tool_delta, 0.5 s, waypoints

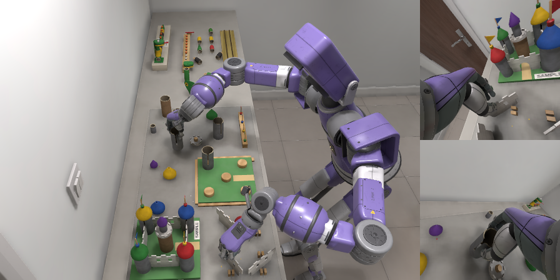R -157 1024 1103, -1 100 0, -66 0 76, 40, tips 15 19 124, 23 74 126, 7 74 125, -10 40 60. L 51 1034 570, 0 100 0, 81 0 59, 14, tips 15 -33 124, 23 -62 126, 6 -61 126, -10 -40 66. Base. Camera 1976, -1 69 72, 100 2 0

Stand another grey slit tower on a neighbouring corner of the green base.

R413411479501499498486t501515497i499491499m500492498r500502496 L500500500500500500501t500500500i500500499m500499500r500500501 B500500500
